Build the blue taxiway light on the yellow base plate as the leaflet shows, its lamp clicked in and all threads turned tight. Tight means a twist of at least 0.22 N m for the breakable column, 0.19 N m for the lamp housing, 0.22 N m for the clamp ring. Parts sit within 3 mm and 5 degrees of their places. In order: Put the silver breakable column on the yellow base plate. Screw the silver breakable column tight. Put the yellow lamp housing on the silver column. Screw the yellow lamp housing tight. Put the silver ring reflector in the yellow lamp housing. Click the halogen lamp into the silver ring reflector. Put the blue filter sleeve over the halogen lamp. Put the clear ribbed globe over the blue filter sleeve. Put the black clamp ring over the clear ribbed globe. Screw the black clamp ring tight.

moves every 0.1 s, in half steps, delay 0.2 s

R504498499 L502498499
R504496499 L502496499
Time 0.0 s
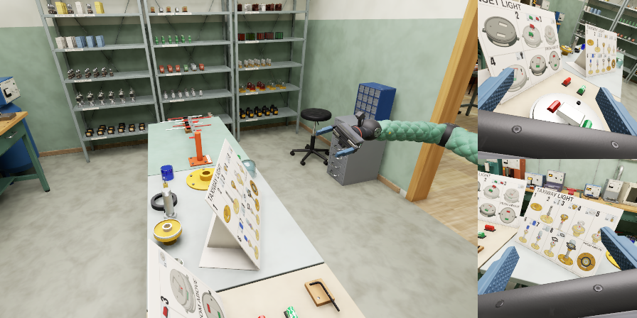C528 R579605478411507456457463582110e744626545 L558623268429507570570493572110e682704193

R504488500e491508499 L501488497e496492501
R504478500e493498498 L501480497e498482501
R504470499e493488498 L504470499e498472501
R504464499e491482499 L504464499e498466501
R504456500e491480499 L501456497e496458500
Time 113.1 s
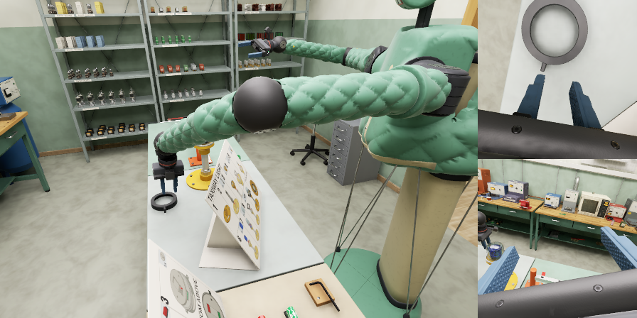C528 R503536626410507457457463582110e670555692 L425656468494600504593505536034e512545389

L494520490497506497500
hold
L502496499500500500500
hold
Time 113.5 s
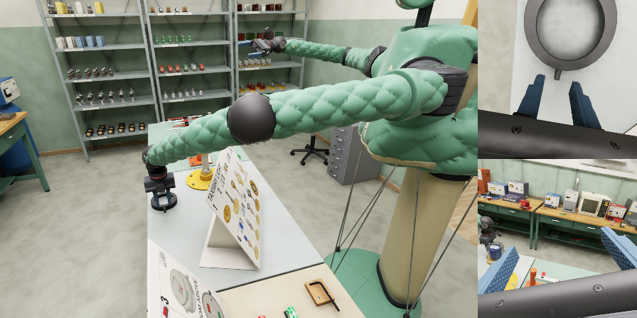C528 R503536626410507456457463582110e670554692 L421664465500600501596500529034e510550393

hold
hold
hold
L503518497e493520525
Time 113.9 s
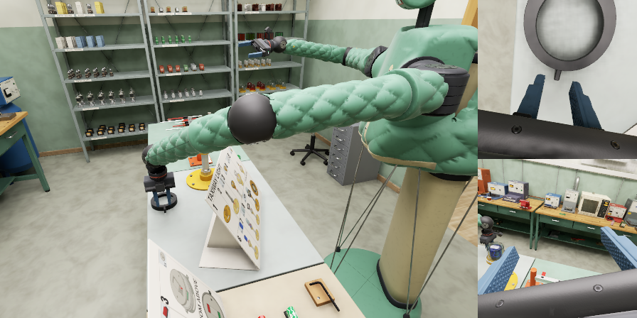C528 R503536626410507456457463582110e670555692 L421664465500600500596500529034e510550394

L501538497
L502540499
L502530499
L502514499
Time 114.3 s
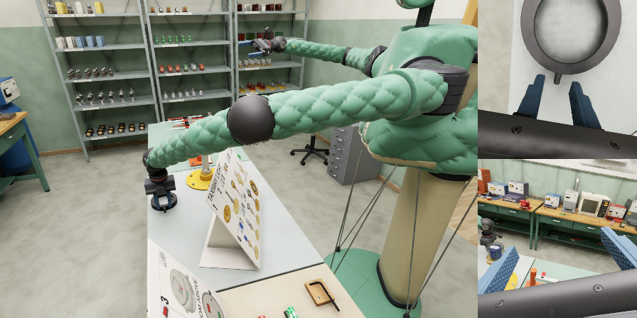C528 R503536626410507457457463582110e671554692 L421668465500600500596500529034e510552395

hold
hold
L503496497500500500466
hold
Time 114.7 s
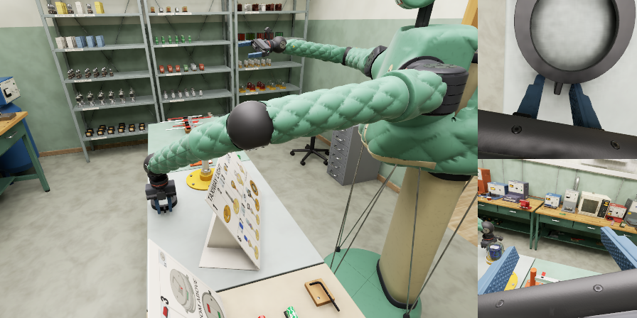C528 R503536626410507456457463582110e671554692 L421673465500600500596500529034e509555396

hold
hold
L502498499
hold
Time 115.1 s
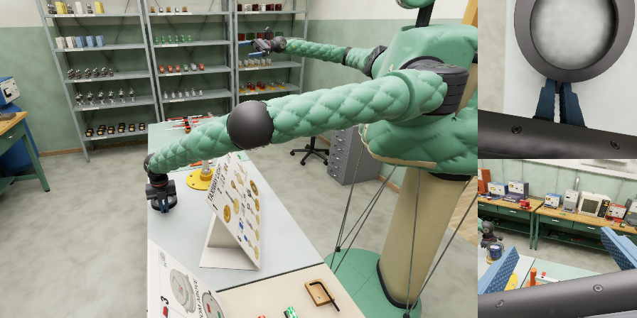C528 R503536626410507456457463582110e670554692 L421672465500600500596500529007e509555396

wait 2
L502462499
L502424499
L505398502
L510392503e502446495
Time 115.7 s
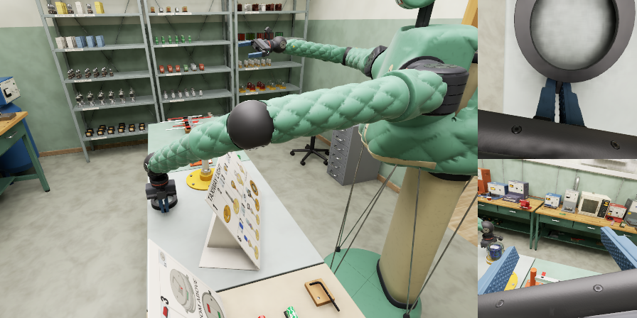C528 R503537626410507456457463582110e670554692 L421668465500600500596500529007e510551394

L509390507
L512390513500500500500
L516392517
L522396521
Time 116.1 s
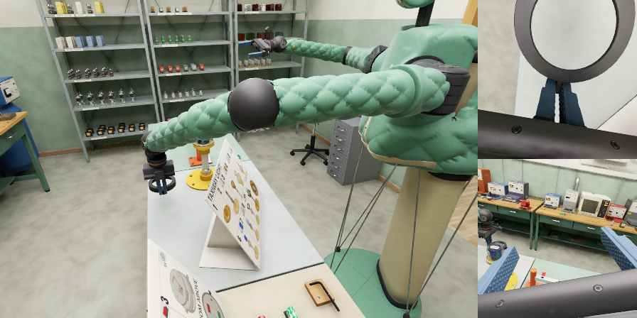C528 R503536625410507456457463582110e671553692 L422648467500600500596500529007e511540391

L527398528e502454510
L531400533e502454514
L537402539e500456517
L542410545e501458519
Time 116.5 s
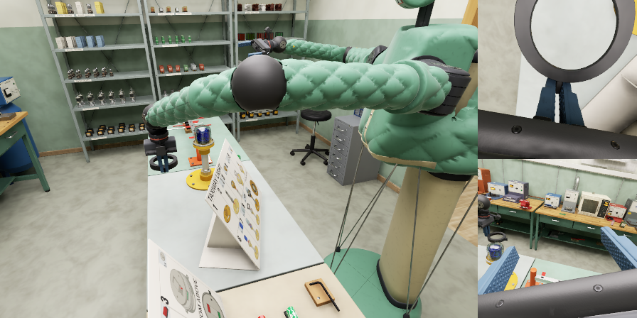C528 R503536626410507456457463582110e671554692 L426626472500600500596500529007e514528388

L547416552
L551424557
L556434564
L560440568
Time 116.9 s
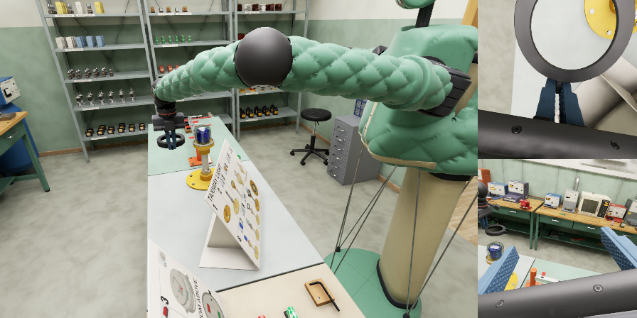C528 R503536626410507456457463582110e670555692 L435607482500600500596500529007e516516389

L565452571
L567464574e491476547
L568488576e486484555
L564510571
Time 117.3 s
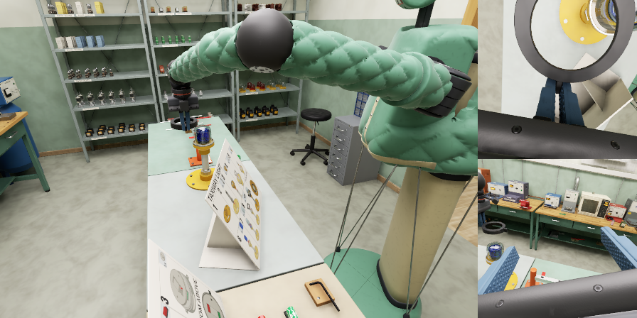C528 R503536626410507456457463582110e670555692 L448594497500600500596500529007e516509393

L545544547
L524566523
L509560505
L504544498
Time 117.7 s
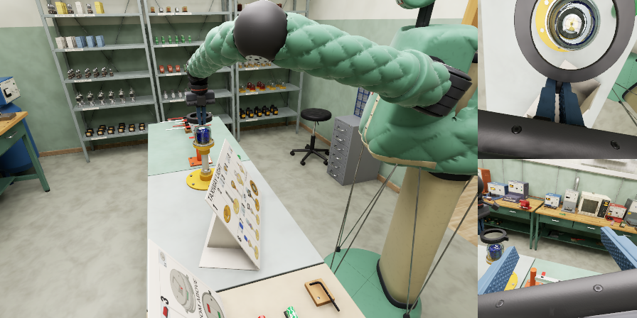C528 R504536626410507456457463582110e670555692 L460597511500600500596500529007e514507401

L501518497
hold
hold
L503496497
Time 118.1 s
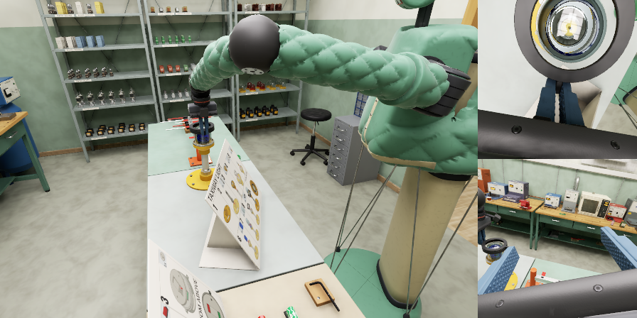C528 R503536626410507456457463582110e670554692 L461608512500600500596500529007e512512402

hold
L501504497
L501510497
L503512497
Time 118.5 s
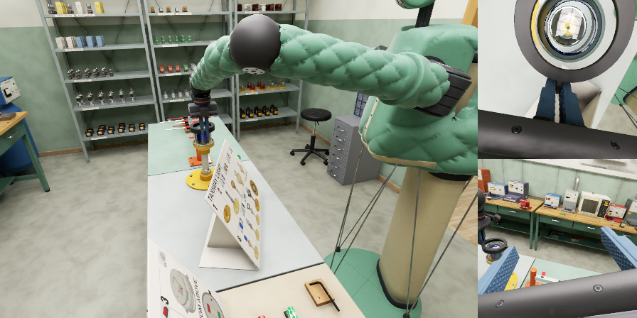C528 R504536626410507456457463582110e670555692 L461607513500600500596500529007e512512402

L504508498
L502506499
L501506497e494506517
L501508497e494506517
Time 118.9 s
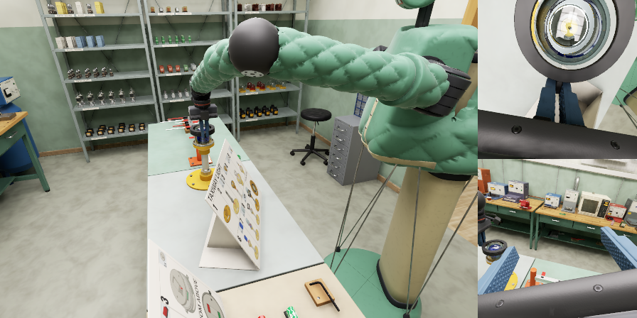C528 R503536626410507456457463582110e670555692 L461610512500600500596500529007e512513403

L502504499e492516516
Le493514514
L503498497
hold
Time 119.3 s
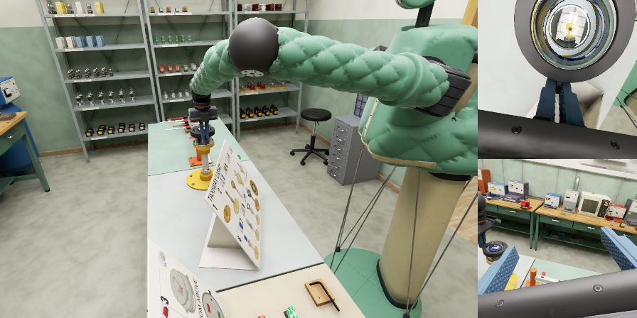C528 R503536626410507456457463582110e670555692 L461613513500600500596500529007e511514403

hold
L501512497504500500500
L501528497507500501500
L502536495508500503500
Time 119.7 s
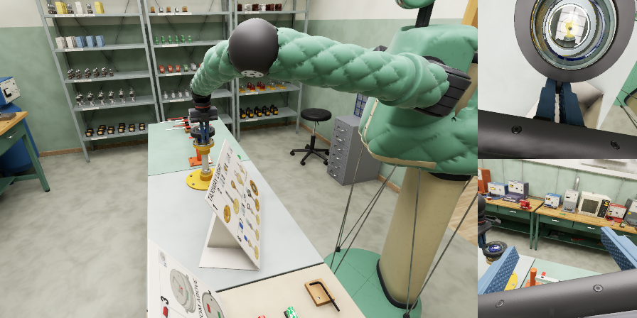C528 R503536626410507456457463582110e670555692 L461613512500600500596500529007e511514403

L502532495508500503500
L503522497
L504510498
L503504501
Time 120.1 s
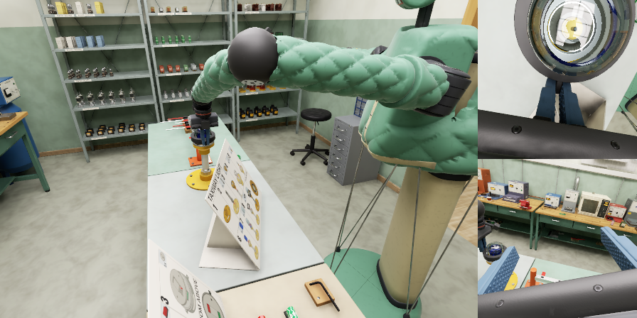C528 R503536626410507456457463582110e670555692 L461620512499600505596500529007e511518401

L501502502
L500504500498500501500
L501506497496500500500
L503506497495500498500
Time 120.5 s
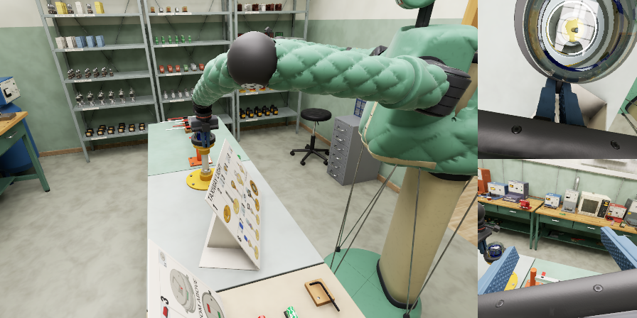C528 R503536626410507456457463582110e670555692 L461622513499600505596500529007e510520401

L502508495493500499500
hold
hold
L502508495497500499500
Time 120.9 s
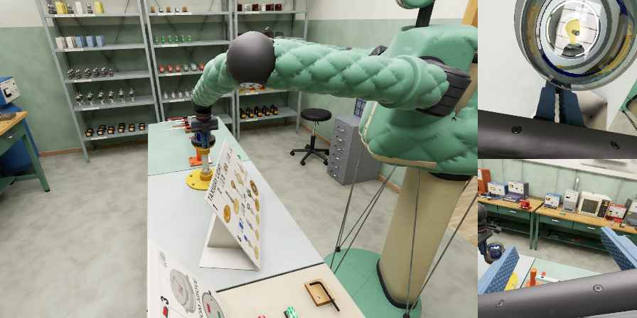C528 R504536626410507456457463582110e670555692 L461623513499600502596500529007e510520404

hold
hold
L504502494
L504494494
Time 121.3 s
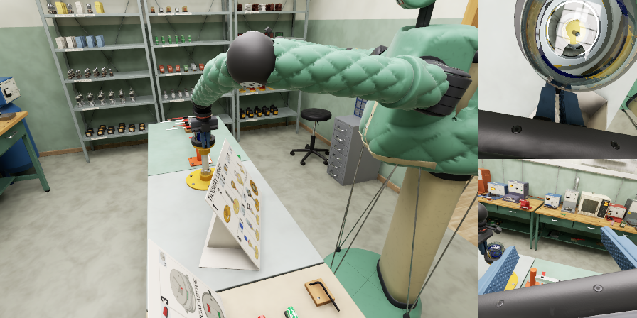C528 R504536626410507456457463582110e670555692 L461623513500600501596500529007e510520404

L502488495
L501480497
hold
L505492496
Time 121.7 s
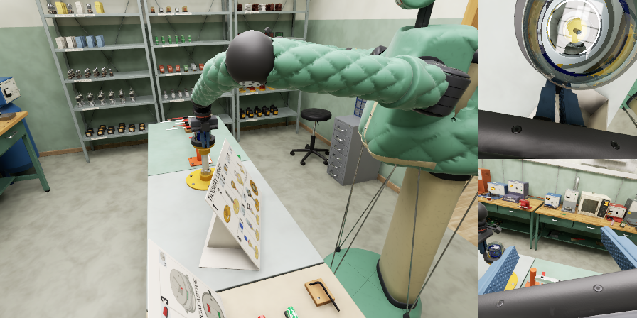C528 R503537626410507456457463582110e670555692 L461622512500600500596500529007e510519404

L505498496
hold
hold
L504500498
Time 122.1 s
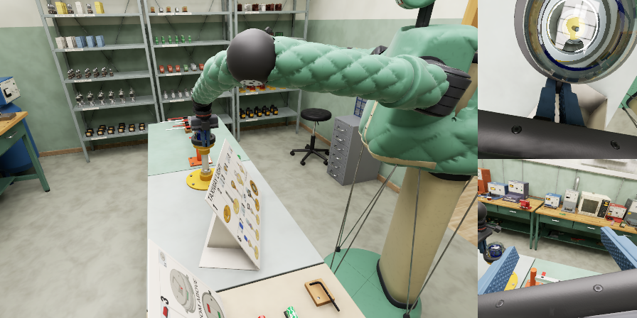C528 R504536626410507456457463582110e670555692 L461621512500600500596500529007e510518404

hold
L502500499
hold
L499500498
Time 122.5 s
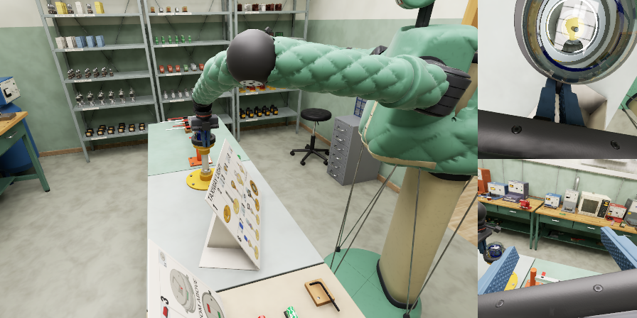C528 R503536626410507456457463582110e670555692 L462622512500600501596500529007e510519404

hold
L501498497
L503500497
L503502497
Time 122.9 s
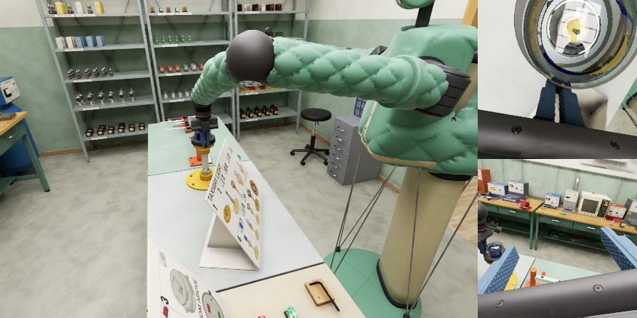C528 R503537626410507456457463582110e670555692 L461622512500600500596500529007e510519404

L503506497
L503510497
L503508497
hold
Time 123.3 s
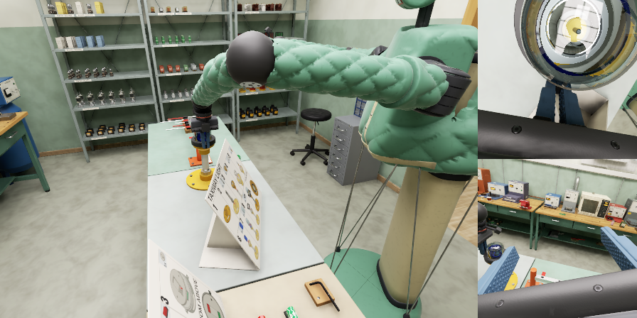C528 R503536626410507456457463582110e670555692 L461623512500600501596500529007e510520404

hold
L501502497497500499511
hold
L503500497
Le495502519
